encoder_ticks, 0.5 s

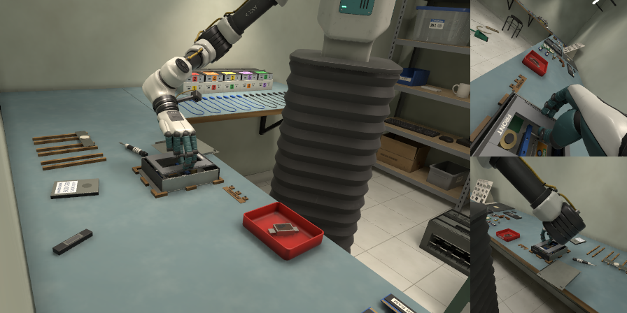R joints -10 47 95 92 -50 -65, 388 -350 857, 19 19 -96, 64 72 26, 23, tips 15 25 125, 24 61 125, 6 64 126, -10 42 56, -22 41 51. Torso joints 456. Base. Camera 1118 -48 1226, -89 -21 -40, -27 96 9
1933,2580,3127,3091,1474,1312,23,15,25,125,24,61,125,6,64,126,-10,42,56,-22,41,51,456,0,0,2048

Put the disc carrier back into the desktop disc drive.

1946,2563,3100,3092,1459,1285,7,16,36,122,23,56,124,6,58,123,-10,43,56,-21,41,51,456,0,0,2048
